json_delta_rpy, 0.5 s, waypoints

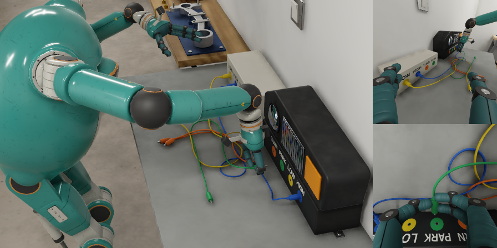R 551 -335 44, 13 1 -99, -10 99 -1, 4, tips 0 -12 129, 12 7 130, -12 11 131. L 412 195 177, 64 -74 -22, -76 -65 -2, 126, tips 0 75 145, 12 -74 147, -12 -74 147. Base. Camera 249 -1658 1097, 7 83 -55, 99 -11 -4

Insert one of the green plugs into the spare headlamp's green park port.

{"right": {"position": {"x": 16.7, "y": 1.7, "z": -9.6}, "rotation": {"roll": 0.1, "pitch": 0.1, "yaw": 3.1}, "grip": 0.00, "thumb": {"thumb_x": 0.0, "thumb_y": 23.4, "thumb_z": -19.4}, "index": {"index_x": 0.0, "index_y": -19.7, "index_z": -13.5}, "middle": {"middle_x": 0.0, "middle_y": -21.7, "middle_z": -14.7}}, "left": {"position": {"x": 0.3, "y": -0.1, "z": -0.1}}}
